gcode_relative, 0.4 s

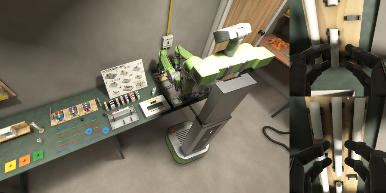R 602 -13 917, 0 0 -100, -100 -7 0, 24, tips 18 -20 146, 18 20 146, -18 21 147, -18 -20 147. L 582 171 922, -1 0 -100, -100 -2 1, 24, tips 19 20 147, 18 -20 147, -18 -20 146, -18 20 146. Base. Camera -531 752 2161, 56 -20 -80, -34 -94 -1

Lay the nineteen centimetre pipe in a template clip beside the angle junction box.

T1 G91 G1 X-0.5 Y-0.1 Z0.3 A0.0 B0.0 C0.0 S24.5
T2 G91 G1 X4.4 Y4.4 Z-3.6 A0.0 B0.0 C1.5 S24.7
